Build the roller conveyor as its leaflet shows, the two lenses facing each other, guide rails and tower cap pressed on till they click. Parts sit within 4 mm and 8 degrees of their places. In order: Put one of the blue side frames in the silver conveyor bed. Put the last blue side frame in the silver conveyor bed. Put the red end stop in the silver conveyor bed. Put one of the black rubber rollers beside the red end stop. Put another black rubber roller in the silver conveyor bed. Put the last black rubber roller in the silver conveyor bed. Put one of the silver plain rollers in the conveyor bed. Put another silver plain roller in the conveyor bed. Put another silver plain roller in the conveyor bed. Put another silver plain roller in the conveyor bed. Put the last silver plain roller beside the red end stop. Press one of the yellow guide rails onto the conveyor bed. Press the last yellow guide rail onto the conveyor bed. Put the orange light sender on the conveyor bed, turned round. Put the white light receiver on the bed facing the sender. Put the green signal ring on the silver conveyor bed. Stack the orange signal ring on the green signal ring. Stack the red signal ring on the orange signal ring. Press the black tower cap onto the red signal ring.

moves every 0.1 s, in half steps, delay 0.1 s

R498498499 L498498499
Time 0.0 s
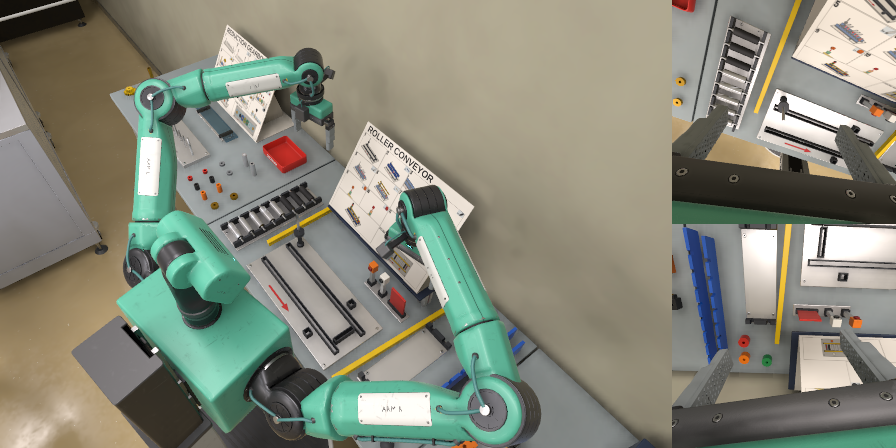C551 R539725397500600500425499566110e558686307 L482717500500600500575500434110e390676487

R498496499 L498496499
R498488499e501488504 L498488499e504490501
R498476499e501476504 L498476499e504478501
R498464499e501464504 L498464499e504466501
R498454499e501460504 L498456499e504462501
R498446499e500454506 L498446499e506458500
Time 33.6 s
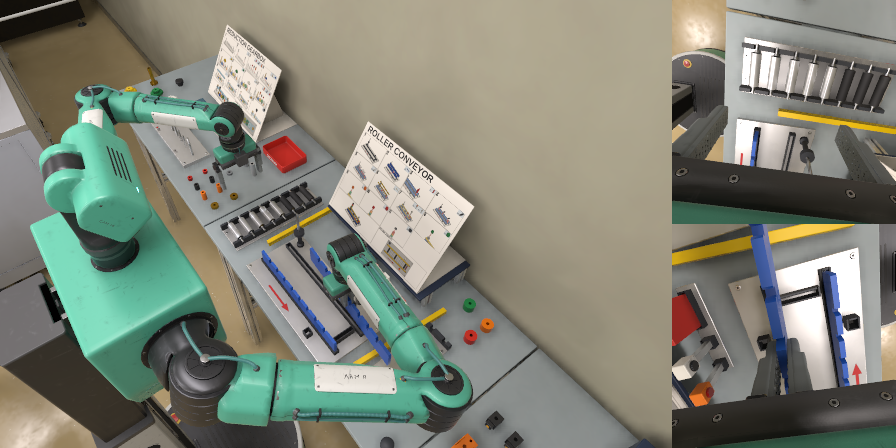C551 R500776412501600499418500443008e541714329 L427752497500600500581500559110e335698514

R435536608502494499500
R445540601
R457542585
R472538556
R487528529
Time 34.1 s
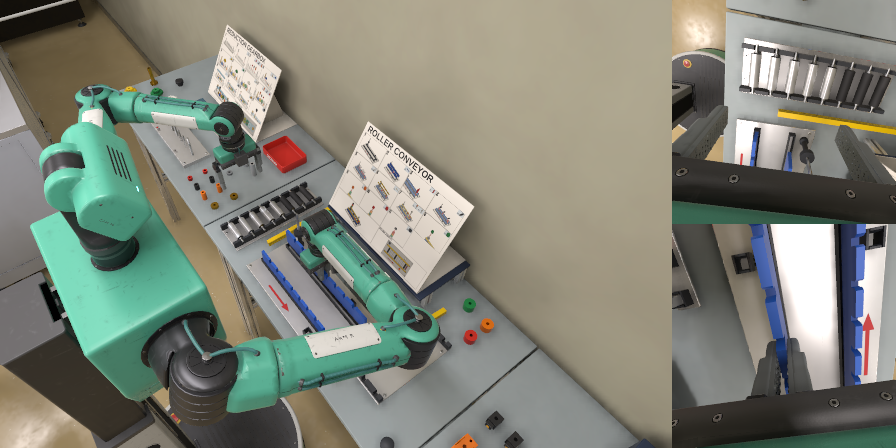C551 R486787436501600499420500441008e532722356 L427752498500600500581500559110e335698514

R498516507
R500504500
hold
hold
hold
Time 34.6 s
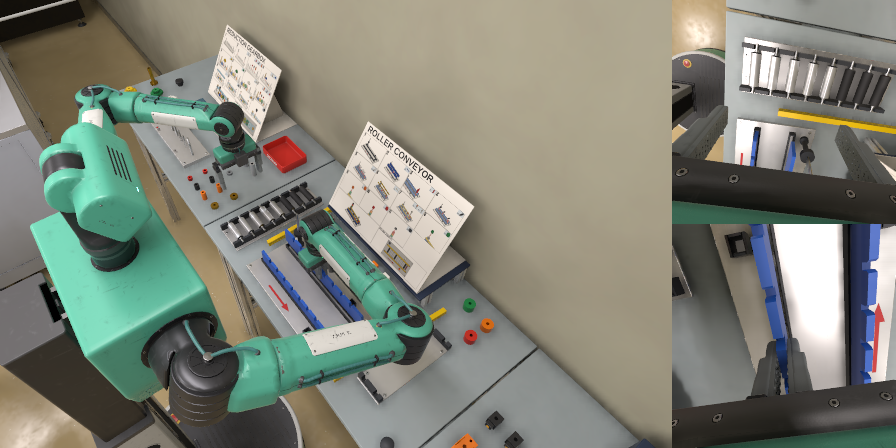C551 R486789437501600500419501441008e531723357 L427752497500600500581500559110e335698514

hold
R501498496
hold
R501498496
hold
hold
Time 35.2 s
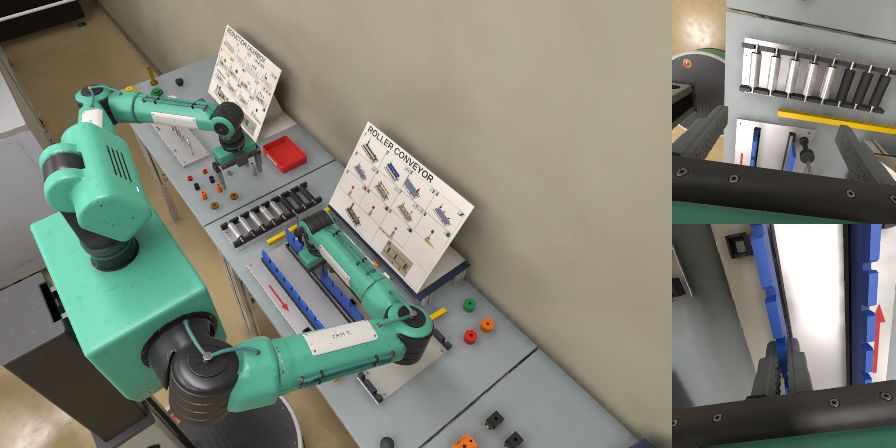C551 R486789437501600499419501441008e531723357 L427752497500600500581500559110e335698514

hold
R499508498
R501518496501500502500
R501524496
R501524496
R499522498
R498520499
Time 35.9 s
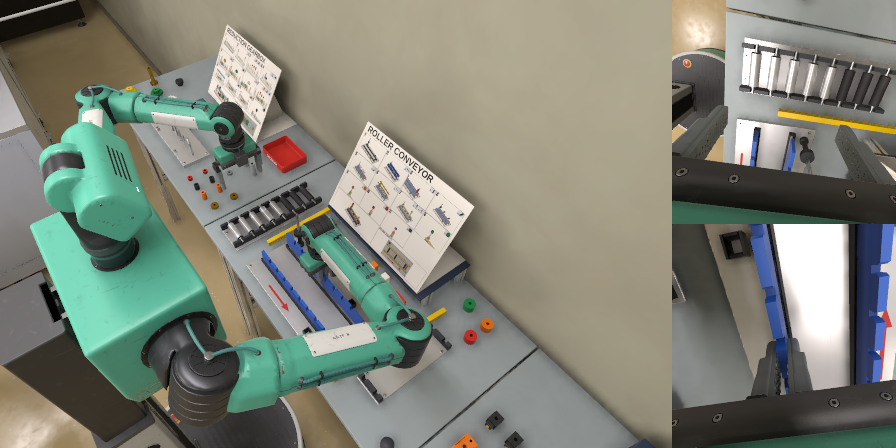C551 R487794437500600499419500441008e530726356 L427752497500600500581500559110e335698514

R499518498
R499516498
R499510498
hold
hold
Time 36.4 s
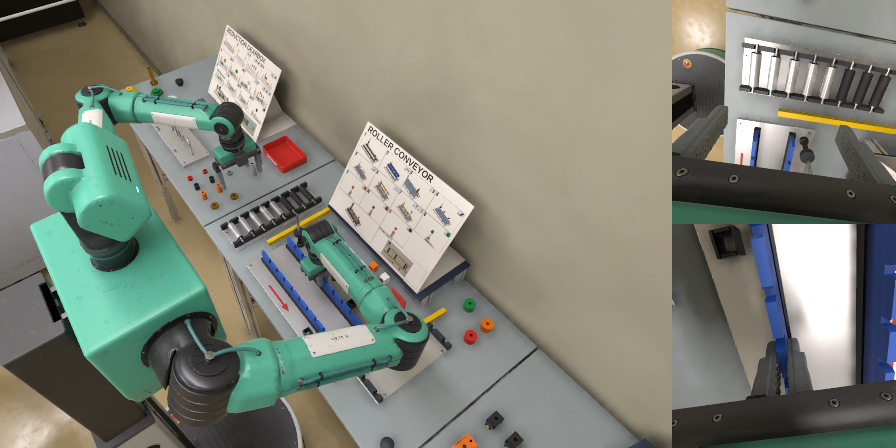C551 R487799437500600500419500441008e529728356 L427752497500600500581500559110e335698514

R499500498500500500514
hold
hold
hold
R499496496
R501484496
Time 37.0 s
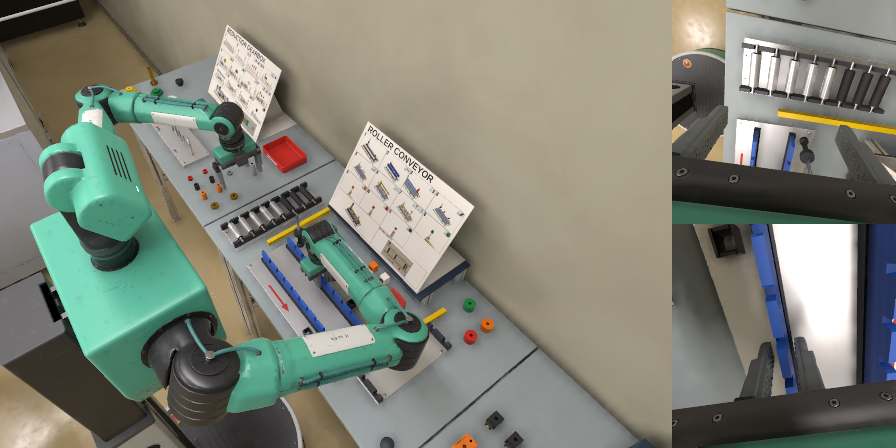C551 R486799437500600500419500441022e529728356 L427752497500600500581500559110e335698514

R501470496
R501450498e510470506
R503436497500500500503
R517432493
R535440484
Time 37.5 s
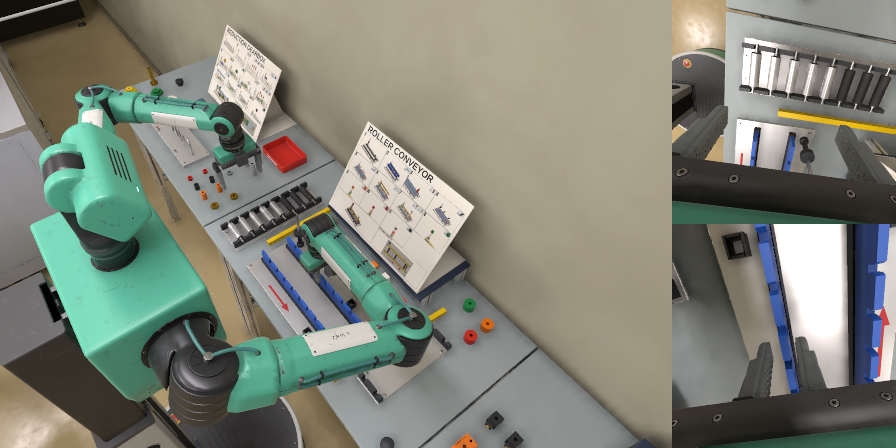C551 R487790437500600500419500441025e531723356 L427752497500600500581500559110e335698514

R565450473
R592456464
R611468459
R617478457
R619484456
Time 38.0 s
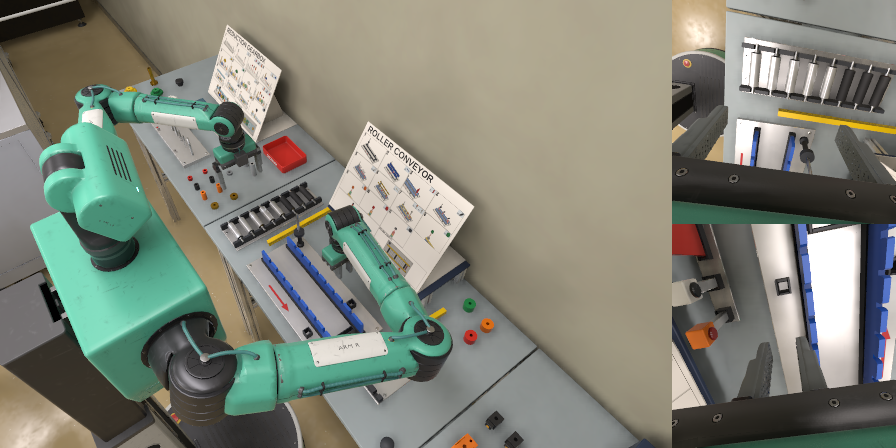C551 R509777429500600500419500441025e539714340 L427752497500600500581500559110e335698514

R617488457e515474442
R610492461
R596496465
R567498473
R541498482
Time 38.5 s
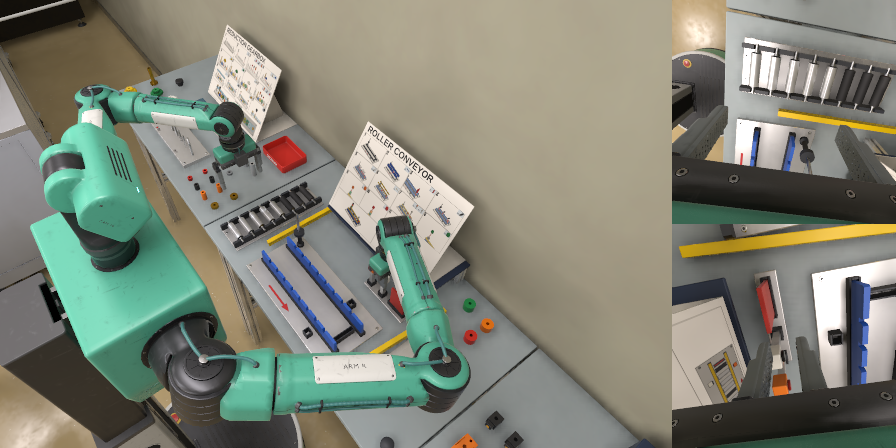C551 R536775420500600500419500441025e542710327 L427752497500600500581500559110e335698514

R518498491
hold
hold
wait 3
R498498499
hold
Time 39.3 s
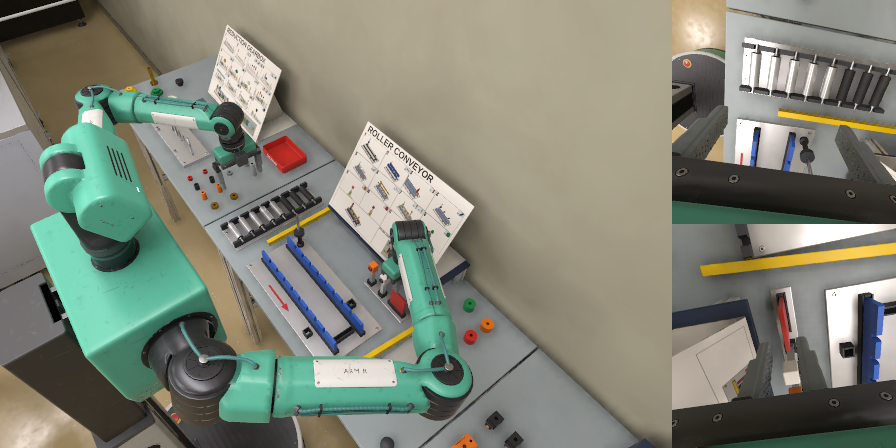C551 R540775419500600500419500441025e542710326 L427752497500600500581500559110e335698514

hold
hold
R499512498
R499526498
R499544496
R499550496500502500500
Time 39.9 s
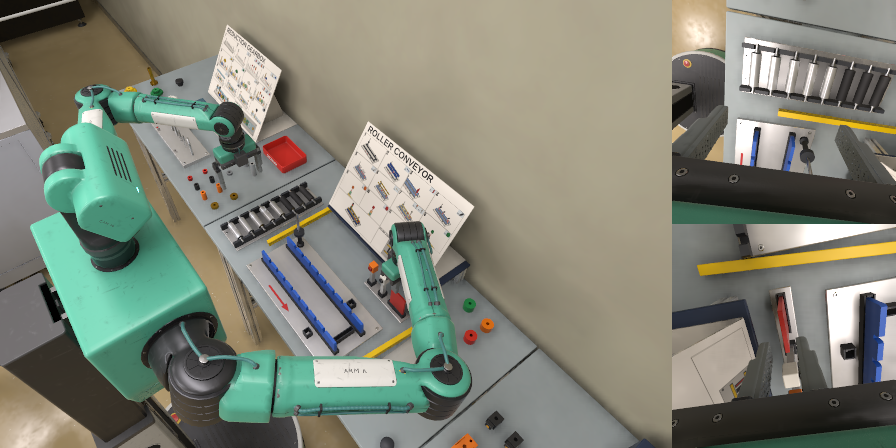C551 R540779419500600500419500441025e541712326 L427752497500600500581500559110e335698514

R497550497
R498540499500500500500
R499530498
R499524498
R499512498
